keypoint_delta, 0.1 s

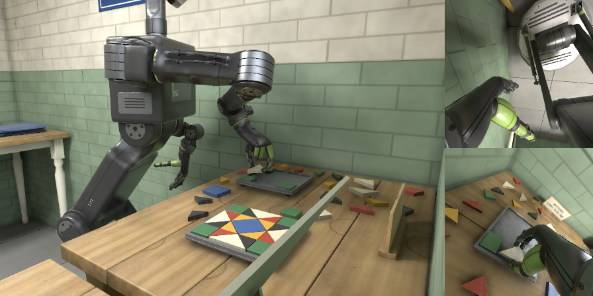R 117 268 982, 0 100 0, 82 0 -57, 29, tips 16 25 124, 24 69 125, 6 70 125, -10 43 56, -22 41 51. L -233 380 1230, -89 46 1, -45 -87 -21, 96, tips 15 12 123, 21 -106 124, 4 -106 125, -13 -107 122, -28 -104 102. Base. Camera 1135, 0 21 98, 100 0 0

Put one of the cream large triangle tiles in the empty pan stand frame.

R499500501513500491489500507t501511498i500496499m500494498r499500500l501499501 B500500500
